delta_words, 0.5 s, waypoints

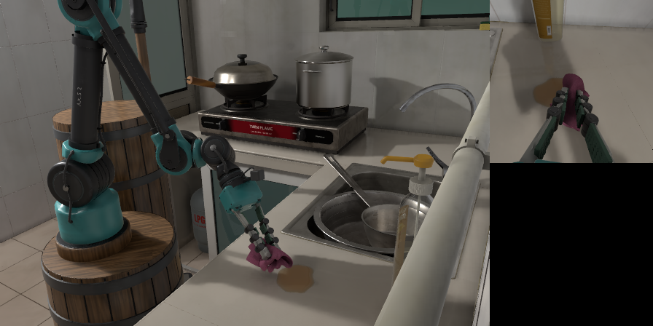R 27 502 790, 42 68 -60, -82 0 -57, 15. Camera 744, -2 35 94, 100 5 0

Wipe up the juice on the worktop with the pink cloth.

R right 0 ccw 1 close 7
